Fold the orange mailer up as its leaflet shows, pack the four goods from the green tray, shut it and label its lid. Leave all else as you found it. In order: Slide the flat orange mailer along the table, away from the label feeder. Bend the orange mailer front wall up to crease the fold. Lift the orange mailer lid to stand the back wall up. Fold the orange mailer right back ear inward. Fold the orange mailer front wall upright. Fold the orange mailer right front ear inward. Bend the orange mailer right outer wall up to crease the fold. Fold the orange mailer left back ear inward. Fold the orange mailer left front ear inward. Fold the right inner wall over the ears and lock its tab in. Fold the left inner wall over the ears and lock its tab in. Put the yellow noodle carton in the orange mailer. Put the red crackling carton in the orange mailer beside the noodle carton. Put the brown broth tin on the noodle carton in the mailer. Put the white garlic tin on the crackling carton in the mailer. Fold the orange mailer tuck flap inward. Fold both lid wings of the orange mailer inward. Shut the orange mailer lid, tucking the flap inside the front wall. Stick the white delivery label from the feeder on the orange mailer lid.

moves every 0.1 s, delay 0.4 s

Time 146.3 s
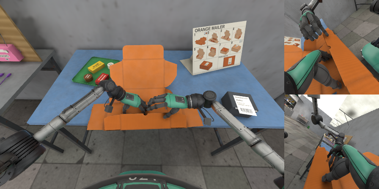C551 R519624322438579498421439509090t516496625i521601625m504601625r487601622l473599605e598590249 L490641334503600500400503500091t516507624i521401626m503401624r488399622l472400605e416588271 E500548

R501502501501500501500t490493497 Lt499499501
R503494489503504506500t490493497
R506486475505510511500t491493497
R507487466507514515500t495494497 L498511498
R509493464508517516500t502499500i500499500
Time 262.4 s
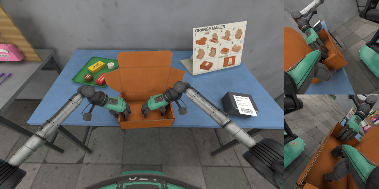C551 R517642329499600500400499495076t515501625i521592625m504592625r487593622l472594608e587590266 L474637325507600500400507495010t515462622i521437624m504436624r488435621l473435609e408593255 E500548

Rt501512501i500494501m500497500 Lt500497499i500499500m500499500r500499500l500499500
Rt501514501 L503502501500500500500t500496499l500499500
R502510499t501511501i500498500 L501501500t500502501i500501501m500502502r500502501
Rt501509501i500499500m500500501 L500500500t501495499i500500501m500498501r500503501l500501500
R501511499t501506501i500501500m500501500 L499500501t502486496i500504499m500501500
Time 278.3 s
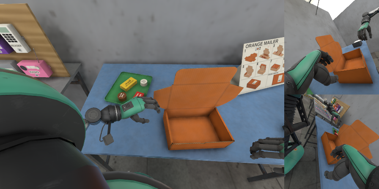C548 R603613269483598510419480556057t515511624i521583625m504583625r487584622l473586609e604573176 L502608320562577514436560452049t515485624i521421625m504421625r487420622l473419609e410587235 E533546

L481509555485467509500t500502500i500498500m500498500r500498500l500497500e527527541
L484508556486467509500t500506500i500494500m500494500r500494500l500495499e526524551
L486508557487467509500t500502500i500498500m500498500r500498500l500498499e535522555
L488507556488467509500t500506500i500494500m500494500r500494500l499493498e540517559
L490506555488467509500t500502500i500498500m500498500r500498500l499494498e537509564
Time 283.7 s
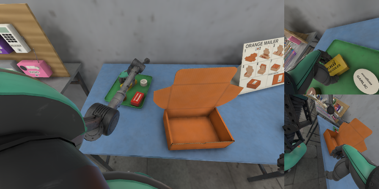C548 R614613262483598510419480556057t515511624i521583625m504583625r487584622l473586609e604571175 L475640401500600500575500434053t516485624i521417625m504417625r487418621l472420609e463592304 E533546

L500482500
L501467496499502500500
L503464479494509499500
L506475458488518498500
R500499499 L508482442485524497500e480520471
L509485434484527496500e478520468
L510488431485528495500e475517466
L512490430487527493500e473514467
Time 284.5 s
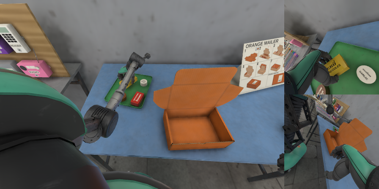C548 R614614262483598510419480556057t515511624i521583625m504583625r487584622l473586609e604571175 L476628393500600493567494426053t516486624i521417625m504418625r487418621l472420609e460595300 E533546

L514491430489527492500t499487498e473511466
L517493430489528491500e478510465
L520492431491528490500e475505467
L524491431493529489500e475503469
L528490433495531488500e481502468
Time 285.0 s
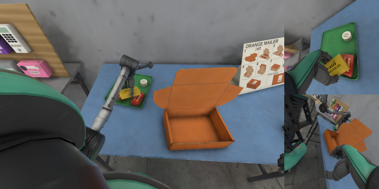C548 R614613262483598510419480556057t515511624i521583625m504583625r487584622l473586609e604571175 L481622362501596473530474408053t516486624i521417625m504418625r487418621l472420609e451602287 E533546

L533490437496532487500e489502470
L539488444498533486500e494501478
L544488451500534486500e489498495
L547488461504534487500e491498507
L550490471508534487500
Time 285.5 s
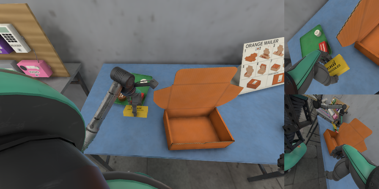C548 R614613262483598510419480556057t515511624i521583625m504583625r487584622l473586609e605571175 L494617325500593462471464411053t515485624i521417625m504417625r487418621l472420609e438605267 E533546

L553492481510533488500
L555496490511533490500
L556500500513533492500
L555505508514533493500
L554512515515532495500
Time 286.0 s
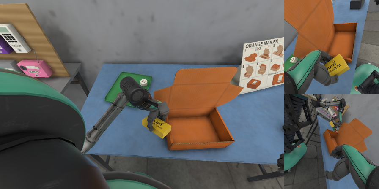C548 R614613262483598510419481556057t515511624i521583625m504583625r487584622l473586609e605571175 L515612308500595469424480438053t515485624i521417625m504417625r487418621l472420609e435605268 E533546

R500500500 L549519518515529497500
L532531513511518498500
L514540506505507498500t501487499
L502546501e491505485
L499544500
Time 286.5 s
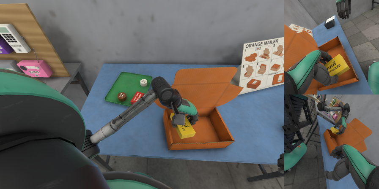C548 R614613262483598510419481556057t515511624i521583625m504583625r487584622l473586609e604571175 L544616312498600495400498491053t515485624i521418625m504417625r487418621l472420609e450602286 E533546

L499535500
L500523501
L500510501
L500503500
hold
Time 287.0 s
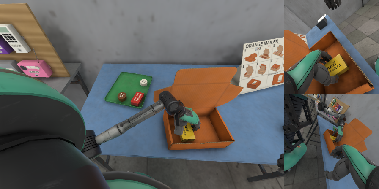C548 R614613262483598510419481556057t515511624i521583625m504583625r487584622l473586609e605571175 L547636313500600500400500497053t515486624i521418625m504417625r487418621l472420609e448604283 E533546

hold
L500501500
L500502500
L500502500
L500502500t500490499i500505500
Lt500497500i500502500m500501500r500501500
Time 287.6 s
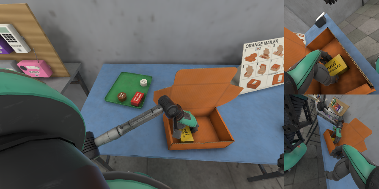C548 R614613262483598510419480556057t515511624i521583625m504583625r487584622l473586609e604571175 L547639314500600500400500497053t515486624i521418625m504417625r487418621l472420609e447604282 E533546

Lt500501500i500499500m500499500r500499500l500499500
Lt500501500i500498500m500498500r500498500l500498500
L499502500t500501500i500498500m500497500r500497500l500497500
Lt500501500i500498500
Lt500503500i500497500m500497500r500498500l500497500
Lt500505500i500496500r500497500l500495500
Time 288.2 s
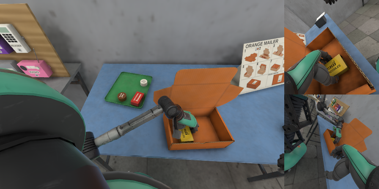C548 R614613262483598510419480556057t515511624i521583625m504583625r487584622l473586609e604571175 L547640314500600500400500497056t515488625i521416625m504417625r487417621l472420609e447604282 E533546

Li500498500
Li500501500
Lt500504500i500499500m500498500r500497500l501498500
Li500498500m500497500l501498500
hold
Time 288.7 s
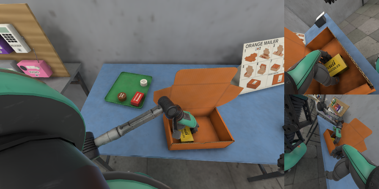C548 R614613262483598510419480556057t515511624i521583625m504583625r487584622l473586609e604571175 L547640314500600500400500497063t515491625i521412625m504413625r487414621l472414609e447604282 E533546

Ll499497499
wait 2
L500489500
L500477500
L500466500
L500461500
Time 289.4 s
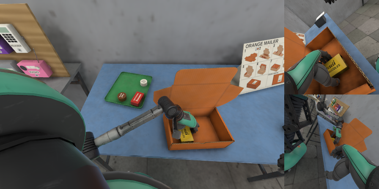C548 R614613262483598510419480556057t515511624i521583625m504583625r487584622l473586609e604571175 L547640314500600500400500497070t515496625i521411625m504410625r487410621l473410609e447604282 E533546

L500456500
L496455500500502499500t500501500i500499500r500499500
L475467501503511494500e480496504
L451482502506521489500i500499500m500499500r500498500l500497499e446494495
L431495502507526487500r500499500e424487486
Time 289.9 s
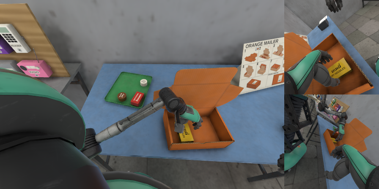C548 R614613262483598510419480556057t515511624i521583625m504583625r487584622l473586609e604571175 L547626314500600500400500497070t515496625i521411625m504410625r487410621l473411609e448603285 E533546

L423498503507527487500t500501500i500499500m500498500r500499500l500496499e421479481
L422502507505525488500r500499500e430474478
L425505514503522490500t500502500i500498500m500498500r500498500e446475479
L430509526501518492500m500499500e465479489
L437511539499515494500t500502500i500498500m500499500r500498500l499497499e482485503
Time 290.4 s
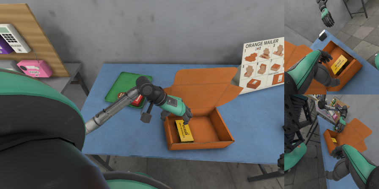C548 R614613262483598510419480556057t515511624i521583625m504583625r487584622l473586609e605571175 L524614315518598507406516529072t515497625i521410625m504409625r487409621l473408608e425597283 E533546

L451513554496509497500m500499500
L467513566494504500500t500502500m500498500
L485512574492498502500i500499500
L497510576491493504500r500499500l500499500
L505508572490490505500i500499500
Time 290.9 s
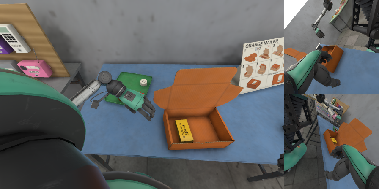C548 R614613262483598510419480556057t515511624i521583625m504583625r487584622l473586609e605571175 L492618330533594501421527555077t515499625i521407626m504408625r487406621l472406607e409588281 E533546

L508507562491490506500
L507504539494493504500
hold
hold
hold
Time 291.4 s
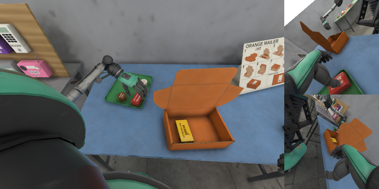C548 R614614262483598510419481556057t515511624i521583625m504583625r487584622l473586609e604571175 L490623364529595488415532543080t515501625i521406626m504406625r487406621l473406607e426584307 E533546

hold
hold
L499514501501499500500t500498500i500502500m500503500r500503500l500501500
L498526501501498500500i500501500m500501500r500504500l500502501
L498531500t500493500i500503500m500502500
